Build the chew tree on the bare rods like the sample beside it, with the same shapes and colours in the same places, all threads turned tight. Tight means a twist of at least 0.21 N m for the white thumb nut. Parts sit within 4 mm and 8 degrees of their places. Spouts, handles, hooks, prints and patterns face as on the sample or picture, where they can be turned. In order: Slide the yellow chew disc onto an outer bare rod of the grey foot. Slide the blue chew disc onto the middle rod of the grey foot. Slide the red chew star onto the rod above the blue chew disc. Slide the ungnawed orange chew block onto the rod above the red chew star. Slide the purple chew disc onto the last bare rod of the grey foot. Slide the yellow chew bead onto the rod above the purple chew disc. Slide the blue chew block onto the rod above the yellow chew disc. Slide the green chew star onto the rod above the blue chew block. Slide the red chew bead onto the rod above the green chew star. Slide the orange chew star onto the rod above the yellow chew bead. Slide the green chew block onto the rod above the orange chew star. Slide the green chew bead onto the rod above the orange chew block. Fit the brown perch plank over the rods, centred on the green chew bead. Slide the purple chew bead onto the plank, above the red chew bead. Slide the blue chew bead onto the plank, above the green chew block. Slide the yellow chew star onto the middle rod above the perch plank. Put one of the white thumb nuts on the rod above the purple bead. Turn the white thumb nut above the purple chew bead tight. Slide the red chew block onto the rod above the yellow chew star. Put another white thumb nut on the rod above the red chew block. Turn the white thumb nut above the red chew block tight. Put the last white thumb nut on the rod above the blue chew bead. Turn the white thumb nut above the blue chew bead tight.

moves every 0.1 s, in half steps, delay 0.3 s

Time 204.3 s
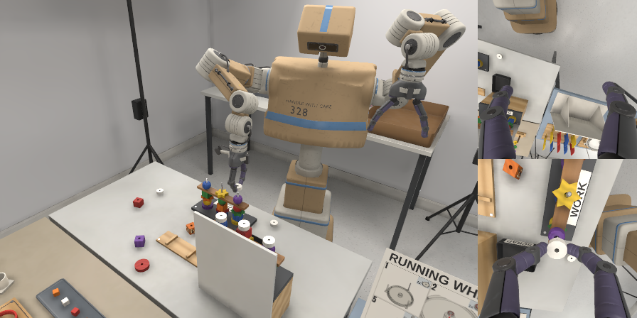C530 R501662492500600500545500589023t500479645i500519645e479567537 L618597472499600497596500472126t500575646i500426647e654534516

R501524506
R501528506
R500522502498498500500
R502512502
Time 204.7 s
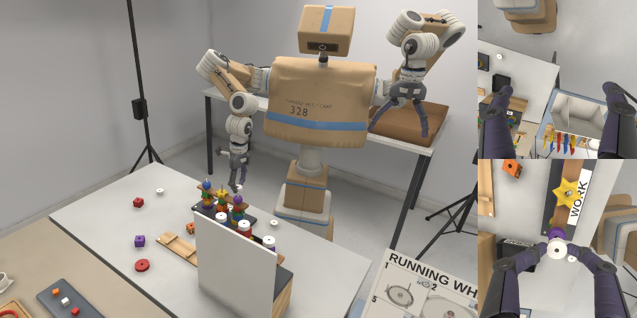C530 R502665493500600501545500589023t500479645i500519645e479569536 L618597472499600497596500472126t500575646i500426647e654534516

hold
hold
hold
hold
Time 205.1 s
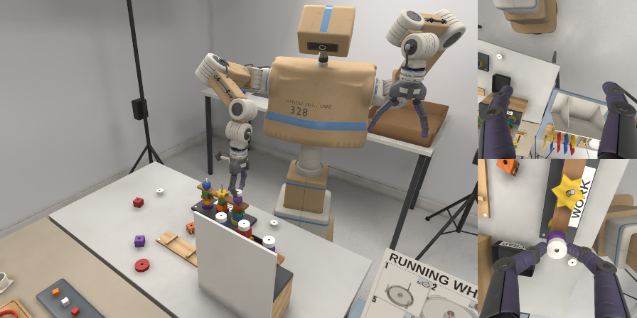C530 R502668493500600500544500590023t500479645i500519645e478571535 L617597472499600498596500472126t500575646i500426647e654534516

R502498504500544500500t500521491i500472487
R502498502500588500500t500526488i500465482
R504496502500612500500t500526487i500465481
R502496502500614500500t500527487i500465481
R502498502500614498500e496518496
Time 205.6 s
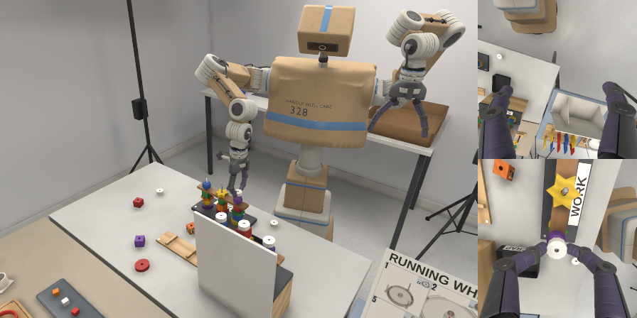C530 R502668493500600500560500580022t500479645i500518645e478572535 L618597472499600497596500472126t500575646i500426647e654533516

R502496502500614500500t500526488
R504496502500612500500
R502496502500614500500e500514496
R502496502500612498500e502502498
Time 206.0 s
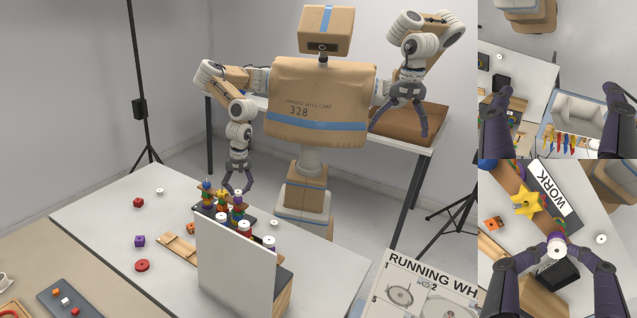C530 R502668492500600500600500503022t500480645i500518645e476576535 L617597472499600497596500472126t500575646i500426647e655533516

R502496502500614500500
R502496502500612500500e504502496
R500498502498612500500
R500496502498612500500e502500498
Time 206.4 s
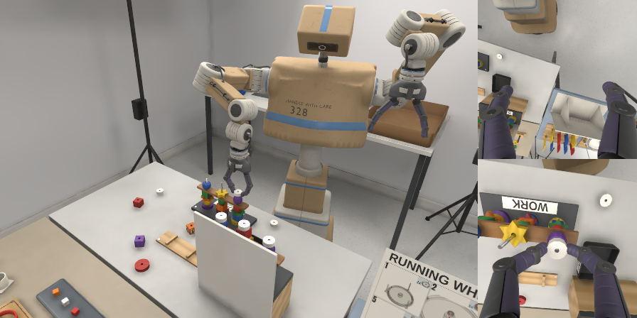C530 R502668492500600500572500431022t500480645i500518645e475578535 L617597472499600497596500472126t500575646i500426647e654533516

R500496502500614500500e504502496
R500498502500612500500
R500498504500606500500t500525489i500465482
R500498504500568500500e498506500
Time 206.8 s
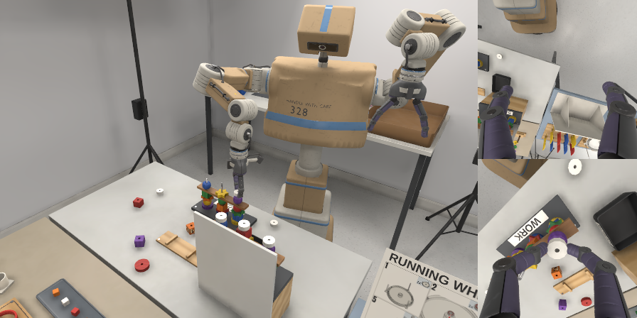C530 R502668492500600500512500401022t500480645i500518645e475579535 L618597472499600497596500472126t500575646i500426647e655533516

R500498504500530500500
hold
Rt500523489i500466483
R500498504500498500500t500518493i500474489
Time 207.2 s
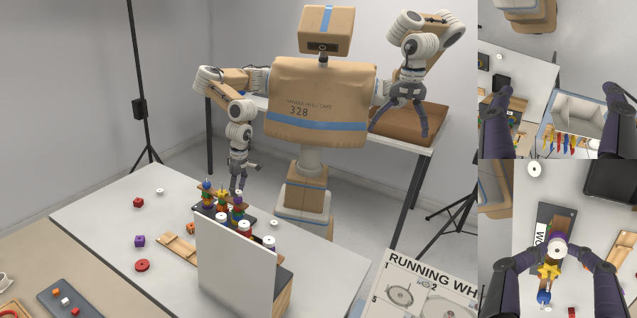C530 R502668492500600500453500412022t500480645i500519646e475580535 L618597472499600498596500472126t500575646i500426647e654534516

R500496504500492500500t500506498i500490497
R500496504500478500500t500499500i500501500
R500498502500444500500t500497500i500503500
R500498502500410500500
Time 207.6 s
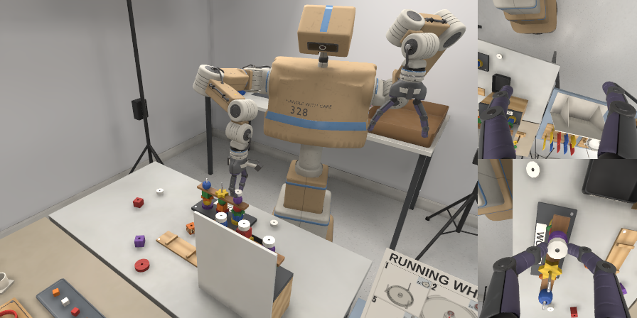C530 R502668492500600500455500411023t500480645i500519646e475580535 L618597472499600497596500472126t500575646i500426647e654534516

R502496502500390500500
R502496502500388500500e510480499
R502496502500384500500
R502496502500384500500t500501500
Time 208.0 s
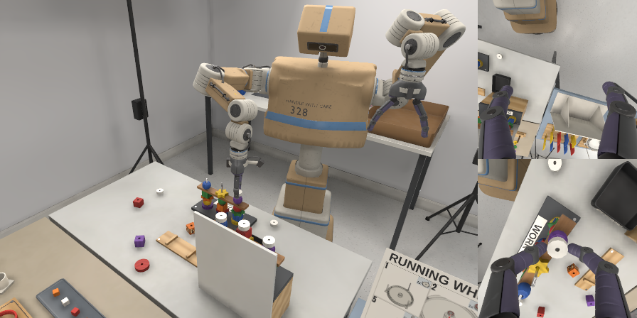C530 R501668492500600500497500400028t500477645i500522646e475579535 L618597472499600497596500472126t500575646i500426647e654534516

R500496502500386500500t500499500i500501500
R500498502500386500500e514478500
R500498502500384500500e510486499
R502496504500386500500i500501500
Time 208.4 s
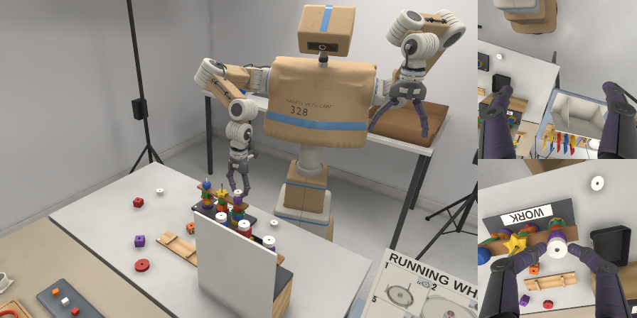C530 R502668492500600500570500428029t500477645i500522646e477575535 L618597472499600498596500472126t500575646i500426647e654533516

R502496504500390500500t500499501e502502498
R500496502500386500500
R500498502500386500500e502506496
R500496502500386502500
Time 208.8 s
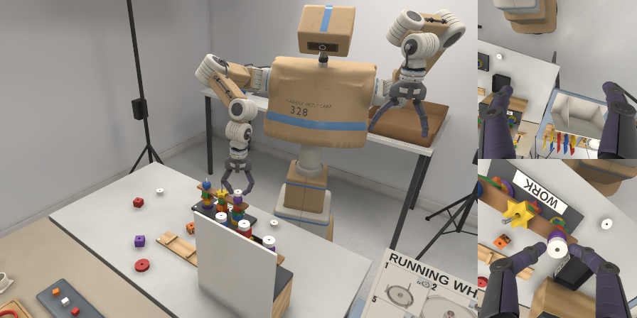C530 R502668492500600500599500510031t500476645i500524646e478572535 L618597472499600498596500472126t500575646i500426647e654534516

R502496502500388500500e502504496
R502496502500386500500
R500498502500388500500e500506498
R500498504498386500500
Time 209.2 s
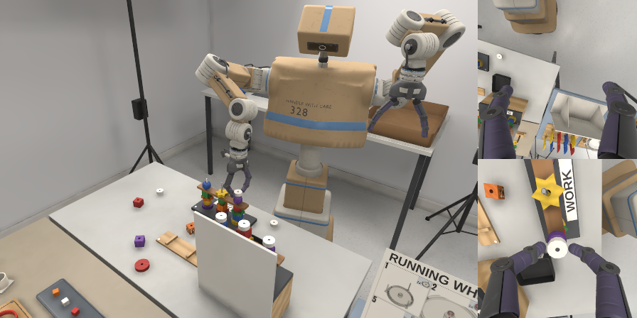C530 R501668492500600500569500572032t500475646i500524646e478572535 L618597472499600497596500472126t500575646i500426647e654534516

R500496502498388500500e500504498
R500496502500384500500
R502498502500386500500e500508496
R502498502500386500500
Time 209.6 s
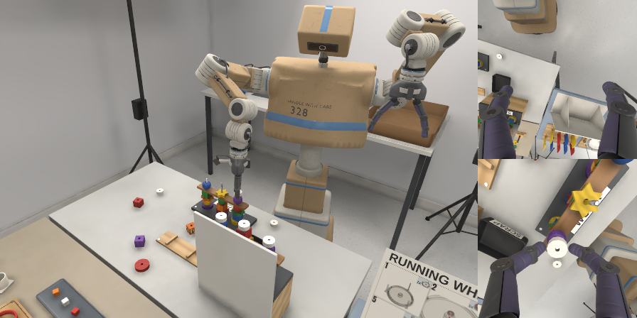C530 R501668492500600500487500599032t500475646i500524646e478571535 L618597472499600497596500472126t500575646i500426647e654534516

R500496502500388500500e498508498
R500496504500386502500
R500498504498388500500e500504498
R502496502500384500500
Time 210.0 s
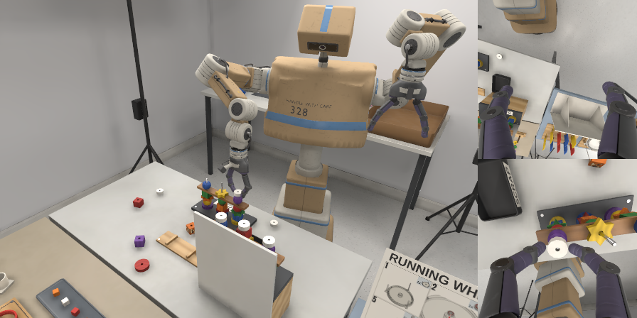C530 R502668492500600500419500559032t500475646i500524646e478572535 L618597472499600498596500472126t500575646i500426647e654533516

R500496502500388500500
R502496502500388500500
R502498504500388500500
R502498504500394500500
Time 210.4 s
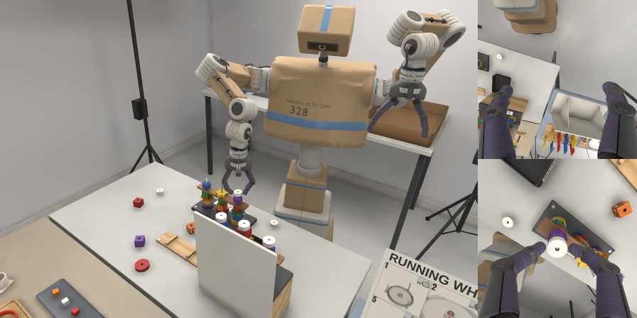C530 R501668492500600500400500494032t500475646i500524646e478571535 L618597472499600497596500472126t500575646i500426647e655533516

R500496502500432500500
R500496502500472500500
hold
hold
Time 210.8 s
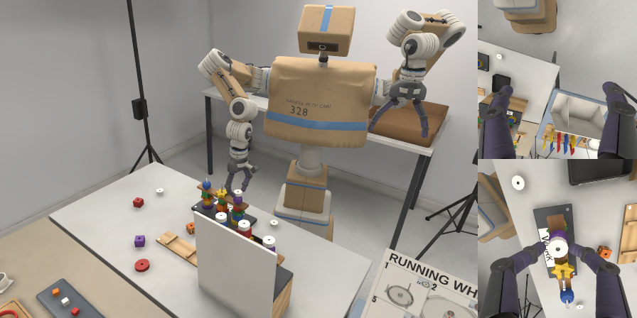C530 R502668492500600500434500425032t500475646i500524646e481567535 L618597472499600498596500472126t500575646i500426647e654533516

R500498502500508500500t500505500i500496500
R500498502500522500500
R500498502498558500500t500505500
R500498502498592500500t500505498i500494498
